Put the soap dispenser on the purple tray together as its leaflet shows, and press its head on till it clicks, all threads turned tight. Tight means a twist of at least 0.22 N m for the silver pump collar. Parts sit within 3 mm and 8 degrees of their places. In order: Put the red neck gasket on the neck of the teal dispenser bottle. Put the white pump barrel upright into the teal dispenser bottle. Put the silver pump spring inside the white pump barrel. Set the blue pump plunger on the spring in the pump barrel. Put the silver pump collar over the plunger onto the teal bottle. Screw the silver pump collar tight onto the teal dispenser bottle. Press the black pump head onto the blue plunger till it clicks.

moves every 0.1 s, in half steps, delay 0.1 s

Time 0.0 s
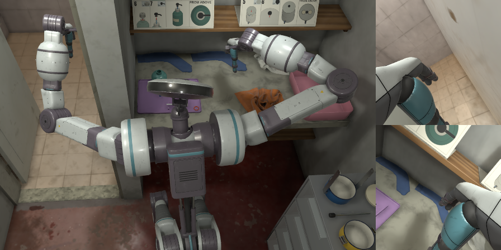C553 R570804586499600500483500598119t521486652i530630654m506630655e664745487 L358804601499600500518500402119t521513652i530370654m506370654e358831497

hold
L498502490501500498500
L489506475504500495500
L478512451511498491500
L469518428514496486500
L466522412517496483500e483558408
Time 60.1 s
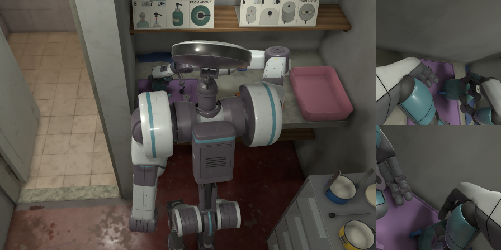C553 R474848581489594531401486506005t524540634i526576635m509554593e618777557 L477846552544518588577442473108t521506653i530378655m506378654e470857388

R501542496516484500500e498514496
R503534497508490499500e498514496
R500514503
R500508500
hold
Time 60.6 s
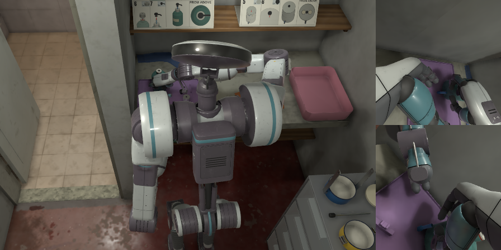C553 R475857581486591540401487493005t524540634i526576635m509554593e618780556 L477846552544518588577442473108t521506653i530378655m506378654e470857388

hold
R500510500
R500520500
R500526500
R500524500t500502500i500498500
R500522500t500506500i500495500
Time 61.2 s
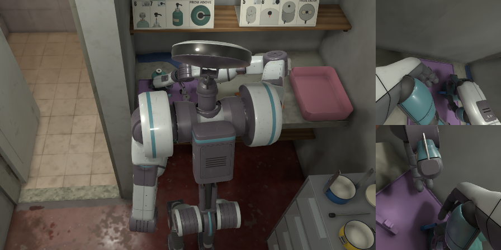C553 R474860581486591539401487493005t524540634i526576635m509554593e617782555 L477847552544518588577442473108t521506653i530378655m506378654e470857388

R500518500
R500510500i501495500
Rt500503500i501495500
Rt500499499i500499499
Rt501500499m500500498
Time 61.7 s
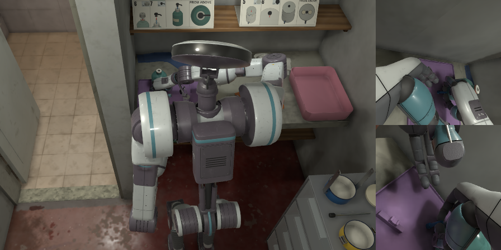C553 R475864581486591539401487493000t524545634i527570636m509554593e617785554 L477846552544518588577442473108t521506653i530378655m506378654e470857388

R500498500m500500497
R500484497500502500500t500502499i500498500m500500497
R500466497500504500500m500500498
R500440497500510500500m500500498
R498420499500516500500e506478505
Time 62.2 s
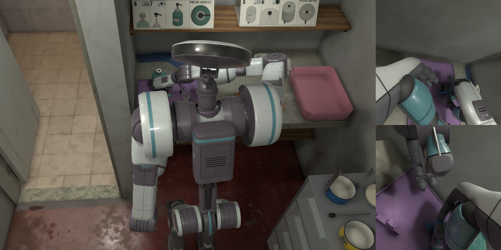C553 R475860581486591540401487495000t524545633i527570635m509554589e618784554 L477846552544518588577442473108t521506653i530378655m506378654e470857388

R499404502501522498500e501474508
R497398510501526498500e493472512
R496404530500532500500e483474514
R492416553500534500500e473474517
R492438569500534500500e466478516
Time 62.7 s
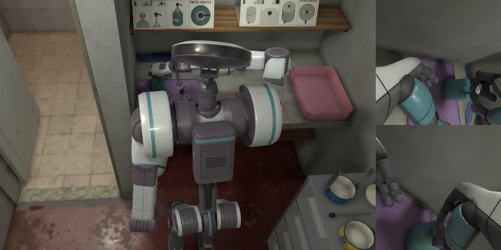C553 R475835584495591542402487517000t524545633i527570636m509554588e617778557 L477846552544518588577442473108t521506653i530378655m506378654e470857388

R491462570501530498500
R495490550501522498500
R496512523503514500500
R501514508503508500500
R500504503
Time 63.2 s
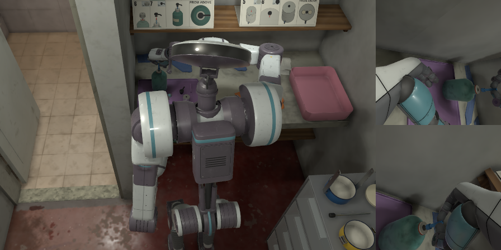C553 R473828598506591541409488539000t524545633i527570636m509554588e610776559 L477847552544518588577442473108t521506653i530378655m506378654e470857388

hold
hold
hold
hold
R500506500499500504500
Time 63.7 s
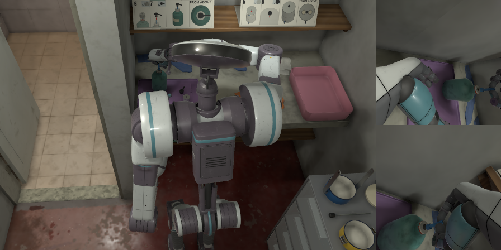C553 R473828598506591542409488540000t524545633i527570636m509554588e609776559 L477846552544518588577442473108t521506653i530378655m506378654e470857388

R498510499498500509500
R500508500
hold
hold
hold
R500502500502500501500
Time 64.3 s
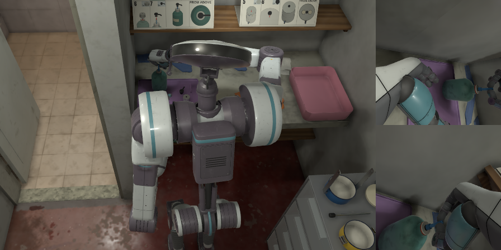C553 R473829598503591541410484541000t524545633i527570636m509554588e611779558 L477846552544518588577442473108t521506653i530378655m506378654e470857388

R500504500
R500508500
R500510500
R500512500
R500512500
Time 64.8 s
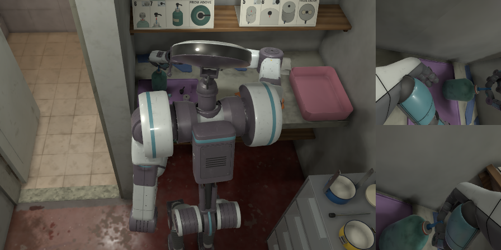C553 R473831598502591542410484540000t524545633i527570636m509554588e611780558 L477846552544518588577442473108t521506653i530378655m506378654e470857388

hold
hold
R500500500
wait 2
Rt500501500i500499500
Rt500499500i500501500
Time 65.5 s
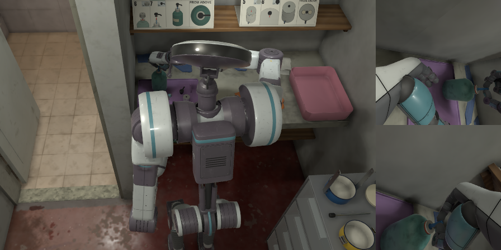C553 R473833598502591542410484540000t524545633i527570636m509554588e611781557 L477846552544518588577442473108t521506653i530378655m506378654e470857388

hold
Rt500499500i500501500
Rt500498500i500502500
Rt500497500i499503500
Rt500496500i499505500m500500501
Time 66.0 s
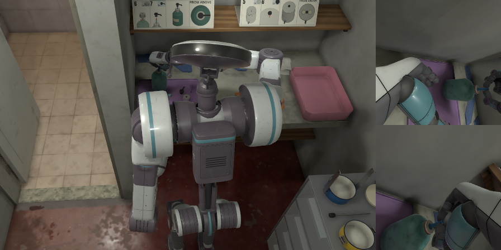C553 R473833598502591542410484540000t524543633i527571636m509554588e611781557 L477846552544518588577442473108t521506653i530378655m506378654e470857388

Rt500498500m500500503
hold
Rm500500503
R500498500
Rm500500502
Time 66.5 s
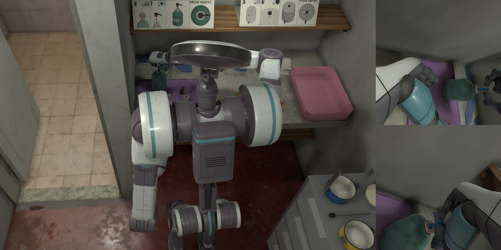C553 R473832598502591542410484540005t524540633i526576636m509554592e611781557 L477846552544518588577442473108t521506653i530378655m506378654e470857388

R500492500
R500484500
R500474500497498500500e502474507
R502470501490496499500
R502470504483494499500
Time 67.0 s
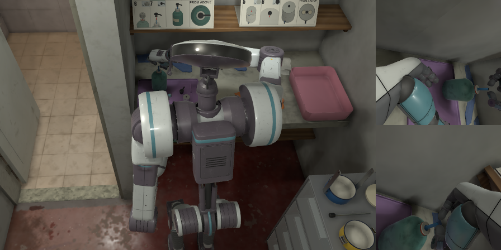C553 R473828598502591540410484540005t524540633i526576636m509554593e611778558 L477846552544518588577442473108t521506653i530378655m506378654e470857388

R501478506480492499500
R499486504487494500500
R500496500494498501500
hold
R500498500
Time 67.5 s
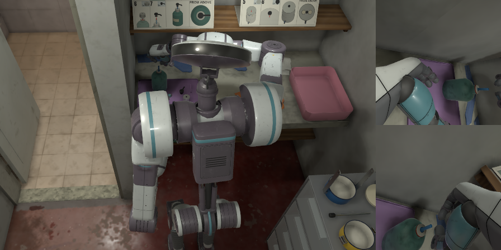C553 R473825598501595530408489537005t524540633i526576636m509554593e611772560 L477847552544518588577442473108t521506653i530378655m506378654e470856388

hold
hold
Rt501499502i500502502m500500501
Rt501492509i498512512m499501513
Rt500474519i501531519m498515539
Rt501460518i503544514m499551556
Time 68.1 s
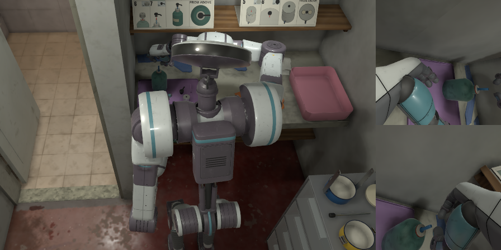C553 R473824598501595530408489537014t524535639i525585645m508554602e611772560 L477846552544518588577442473108t521506653i530378655m506378654e470857388

Rt499460509i507537504m501566545
Rt498473500i507517499m502557519
Rt497486498i505508499m502532503
Rm501513499
Rt499497499
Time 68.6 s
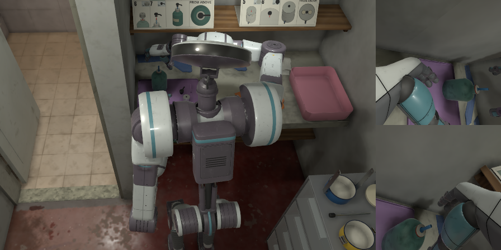C553 R473824598501595530408489537119t522488652i533628654m509628655e611772560 L477846552544518588577442473108t521506653i530378655m506378654e470857388

hold
R501494498498498499500t500503501i500493501m500497500 L500500503499498504500t500499500i500501500m500501500e499502504
R505482497497496500500t500507501i500489501m500493500 L502498507499494510500e495506512
R519480493496494499500t500510501i500488500m500490500 L504498508498490514500e493506518
R539488481491490498500t500511500i500490500m500489500 L504498508499488517500e493506520
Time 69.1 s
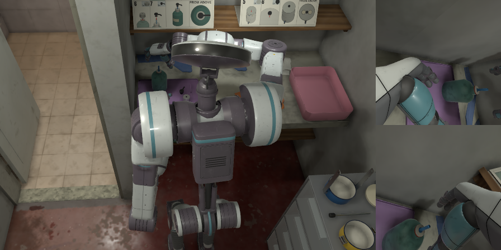C553 R474822598500596529407489536110t522492653i533620655m509625654e612771560 L477846553541521589581446476106t522505653i530379655m506379654e469857389

R557494472488484498500t500510500i500490500m500489500 L504496511500488518500e495508525
R569504467484482497500t500510500i500490500m500489500 L505498512499488520500e494508529
R573516465484482497500t500510500i500489500m500489500 L506498515499486520500e492508532
R568528465484482497500t500511500i500489500m500489500 L504496514499486520500e489508535
R562548469484484497500t500511500i500489500m500489500 L505500512499486520500e486508535
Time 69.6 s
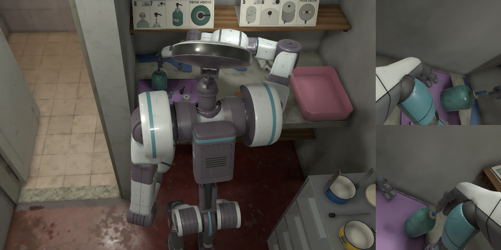C553 R491823589499598518403495522077t522508653i533604654m509607654e627766556 L477846556525527593591462487106t522505653i530379655m506379654e467859396

R553560474486486498500t500511500i500489500m500489500 L504498514499486520500e482508540
R546570479488488498500t500511500i500495500m500489500 L504498514499488520500e478508542
R542578481488488498500t500508500i500496500m500495500 L504500514499488520500e476506545
R538576480488488498500t500502500m500497500 L503498515499486520500e475506549
R538572480491490498500t500502500 L503498515500486518500e474504554
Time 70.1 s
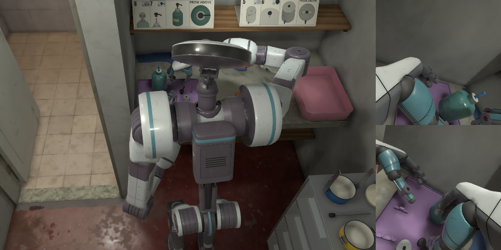C553 R504841582499600507400498510049t522523653i533592654m509593654e639771549 L477845560507531595598480499106t522505653i530379655m506379654e462861407

R537568481493490499500t499500500m500498500 L504500514499488517500e483504546
R533560483493490499500m500499500 L504500511499490517500e505506535
R526546488494494498500t500501500 L504498511499490517500e517506527
R518534491496496499500 L502500510500490516500e520504522
R508516496 L501498508501492511500e514502517
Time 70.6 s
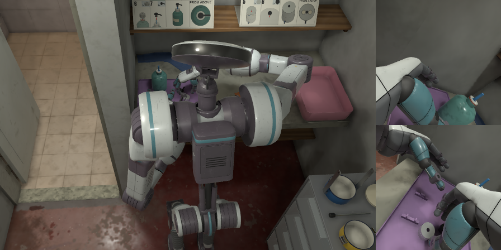C553 R512857577500600501400500502047t521524653i533591654m509591654e643777545 L477845563491531595599497510106t522505653i530379655m506379654e461863418

R503508497498498499500
hold
hold
hold
R501512496 L502500501
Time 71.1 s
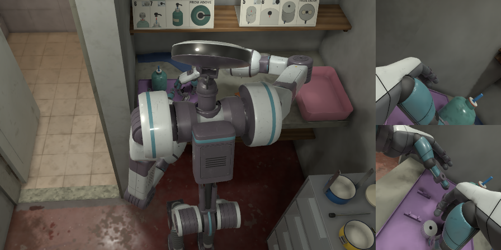C553 R513858577500600500400500501046t521524653i533591654m509591654e643778544 L477845564488531594599500513106t522505653i530379655m506379654e462863420

R502522491
R501526490
R499524494t500502500i500499500m500499500
R501522496t500505500i500496500m500495500
R501520498i500496500
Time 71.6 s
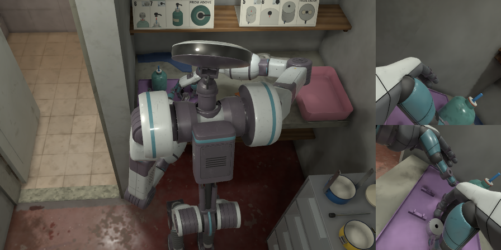C553 R513864575500600500400500501043t521526653i533589654m509590654e643781543 L477845564488531594599500513106t522505653i530379655m506379654e463863420

Rt500504500i500496500m500495500
Rt500504500i500496500m500495500
Rt500504500i500496500m500495500
R500500500t500504500i500496500m500495500
Rt500499500i500495500m500501500
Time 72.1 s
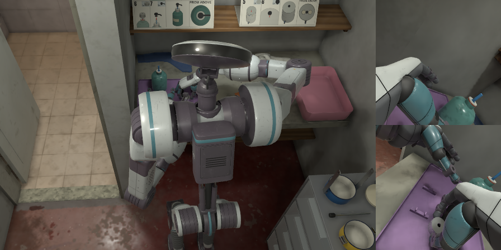C553 R513866575500600500400500501033t522530654i533584655m509583655e643782543 L477845564488531594599500513106t522505653i530379655m506379654e463863420

Rt500506499i500499500m500498499
R500498500t501512497i500497499m500495498
R500486500t501513497
R500468500500502500500t501511498i499496499
R495444503i499494499m500493498e504470508
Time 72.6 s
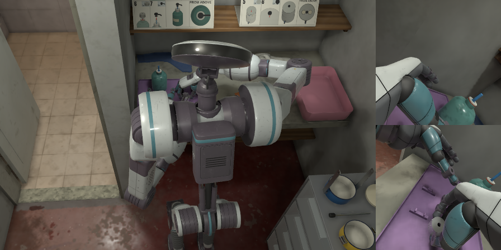C553 R513864575500600500400500501031t522532653i534584655m509583655e643781543 L477845564488531594599500513106t522505653i530379655m506379654e463863420

R484428507500502500500e496464515
R472416515500504500500e485464521
R461414519e474466525 L499502502
R453412526498502499500e464466530 L497504513
R446416530498504499500e455466533 L495508527
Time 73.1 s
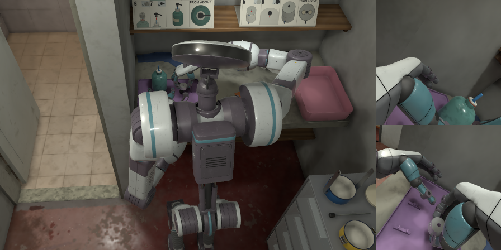C553 R505840579500600500400500504031t522531653i534583655m509582654e639771549 L477845565488530594599500513106t522505653i530379655m506379654e463863421

R438430531500504500500e445472535 L494518545
R430434538e436472536 L491520560
R425448539500502500500e428478536 L490524565
R420454543500504500500e422480534 L490520565
R421462541e422486528 L491520560
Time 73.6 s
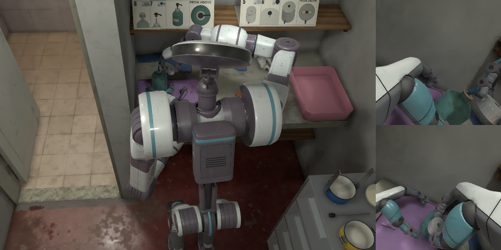C553 R488825588500600499400500506031t522531653i534583655m509582654e625765557 L475850578487530594599500513106t522505653i530379655m506379654e464863430

R425466539502502501500t501513497e427486522 L492518556t500498500i500501500m500502500
R449490527502504501500t501515497i499494498m499493498 L494516547t500495500i500504500m500505500
R470512517t501516496i499493498 L495514537m500505500
R489524507502502501500 L497510529t500495500i500504500m500505500
R497528500 L498506524t500495500i500504500m500505500
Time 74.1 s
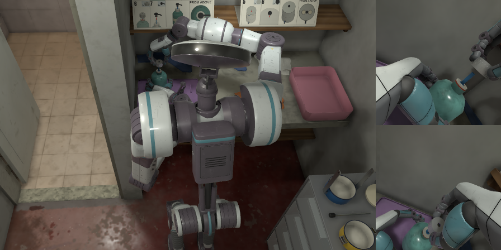C553 R474821596500600499400500509030t522532653i534583655m509583655e608763562 L474855592487530594599500513097t522500653i530383655m506383654e465862442

R501528498m500492497 L500504513t500495500i500504500m500505500
R500524500 Lt500496500i500504500m500505500
R500512500 L500500500t500496500i500504500m499500500
R501504498 Lt500496500i500504500m500499500
Lt500496500i500499500
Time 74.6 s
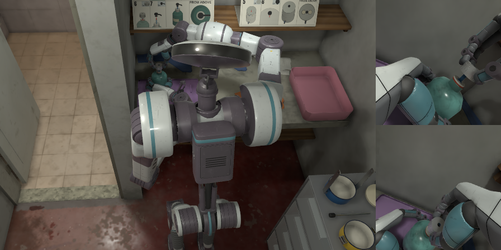C553 R473827596500600500400500509030t522532653i534583655m509583654e607767562 L473856594488531594599500513086t522494653i530389655m506387654e466862444

Lt500498500i500501500m500502500
Lt500492500i500505500m500504500
R497502500 Lt500487500i500510500m500506500
R497504500502500501500 Lt500486500i500510501m500506500
R497508500 Lt500484500i500511501m500507500
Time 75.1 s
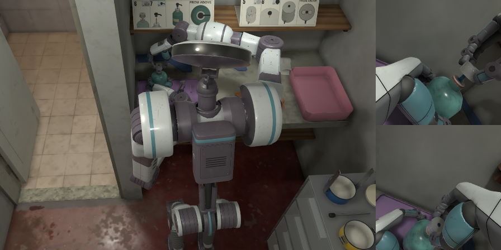C553 R473827596500600500400500509030t522532653i534583655m509582654e608767562 L473856594488531594599500513083t522492653i530390655m506388654e466862445

R500512500 Li500511500
R500516500
R500520500
R500518500
R500516500e500502500
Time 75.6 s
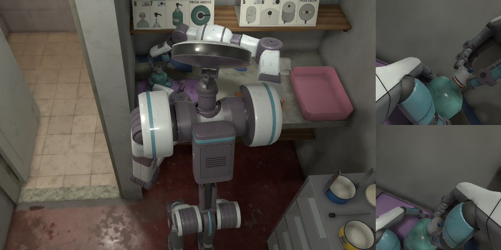C553 R473831596499600500400499509030t522532653i534583655m509582654e607769562 L473856594488531594599500513082t522492653i530390655m506388655e466862445

R502512501
R502510501
R500508500
R500508500498500499500
hold
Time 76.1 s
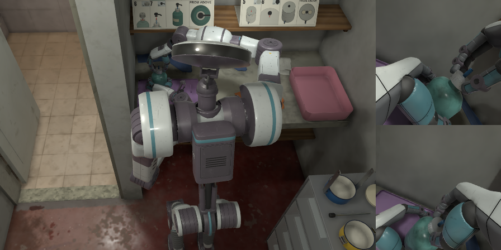C553 R473834596499600500400499509030t522532653i533583654m509582654e607770561 L473856594488531594599500513082t522491653i530390655m506388655e466862445

hold
R498504499500528500500t500508498i500496499m500496499e509526492
R498504499500558500500t500501500i500500501m500500501e513560482
R498504499500568500500t500501500i500501500m499500500e503584474
R498504499501578498500m500499500e485610464
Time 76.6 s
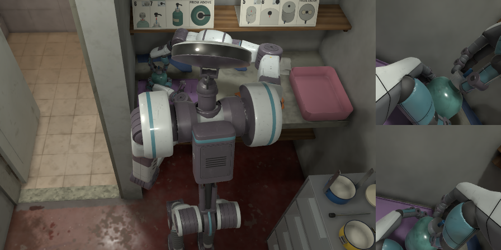C553 R473834596500600499407500536032t521530653i534583655m509583655e608776560 L473856594488531594599500513082t522491653i530390655m506388655e466862444

R498504499501588498500t501502500i500499500e464620459
R500502500503598500500i500499500
R499500502504606498500
R497498500504608498500t501500499i499502499m500501499
R497500497503610497500t502500499m500502499e390532492
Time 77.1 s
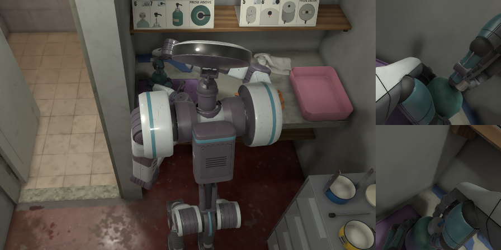C553 R473835596499600499468501595033t521529654i534583655m509583655e598800552 L473856594488531594599500513082t522491653i530390655m506388655e466862444

R497498497503562497500t502500499i500503500m500503499
R497498500503474497500t502499500i500503500m500503500
R503500500501412498500t500498500e582470511
R507498501500394500500i500501500
R503496500499396502500 Lt501484499
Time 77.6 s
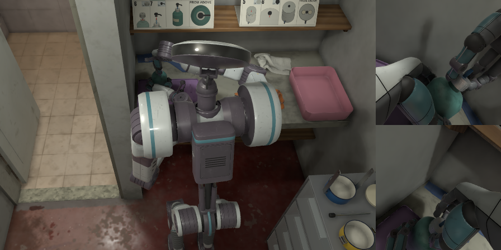C553 R473835596501600500464500593039t523528653i533587654m509587654e593801552 L473856594488531594599500513082t521492653i530391655m506389655e466862445

R497498500499406502500t499500500m500501500e561454512
R497498500499414504500m500499500e544442519
R502496501497420503500t499504500i500497500m500496500e529440519
R503498503497424503500i500496500
R499496502497434503500
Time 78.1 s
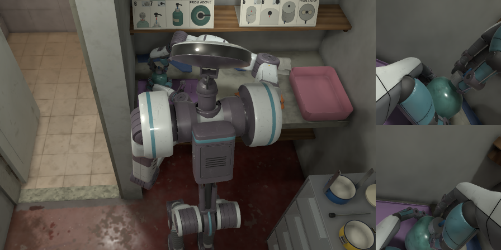C553 R473835596501600501407501536036t522529653i533586654m509585654e607788556 L473856594488531594599500513082t522492653i530391655m506389655e466862445

R498500499497484503500t500501500i500501500m500501500e492530491 L498500499
R496500499499544502500t500505499i500499499m500498499e492578470
R498502496500576500500t501511498i500496499m500496499e477612452
R498498499500588500500t501513497i500495499m500495498e461608450
R499498502500594500500t502513497i499495499m500494498
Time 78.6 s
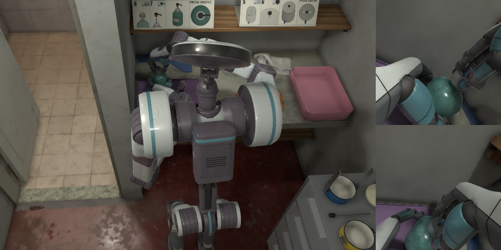C553 R473835596500600499415500553032t521531653i534584654m509583654e604800551 L473856594488531594599500513082t522492653i530390655m506389655e466863444

R497498500503602500500i499495499
R497498500504608498500t501510498i499496499m500495499
R497498497503610497500t500504500i500498500m500498500
R496498499503600497500t500499500i501500500m500501500e397520487
R496498499503528497500i500501500
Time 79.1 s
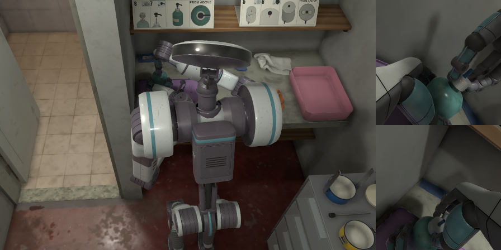C553 R473835596499600499495501600032t520531653i534583654m509583654e586815544 L473856594488531594599500513082t522492653i530390655m506389655e466862445

R498498499503444497500i500502500m500501500
R504500501501400498500t501500500e595472517
R504500501500392500500
R502498501499396502500
R500498500497404503500
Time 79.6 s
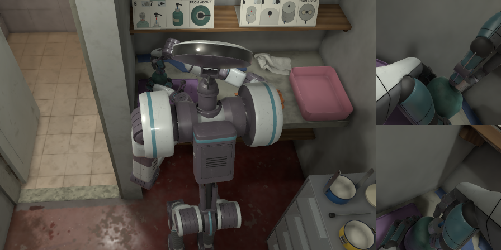C553 R473835596502600501440501580036t522529653i534585654m509584654e595811546 L474856594488531594599500513082t522492653i530391655m506389655e466862444

R499496502497410503500i500499500m500499500
R502498501497414503500t500504500i500500501e518452525
R500498503497424503500t500509499i499498500m500497499
R499498502497482503500t501514497i499495499m499495498e489518491
R497500500497548503500m499494498e481572461
